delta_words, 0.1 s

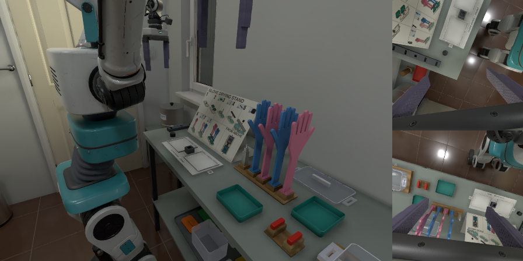R 61 -7 559, 0 100 0, -62 0 79, 128. L -184 99 1019, 0 100 0, -48 0 -88, 128. Base. Camera 497, 1 39 92, 100 -2 0

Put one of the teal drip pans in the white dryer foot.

R near 1 tipaway 0 L right 1 near 1 tipaway 0 B500500519
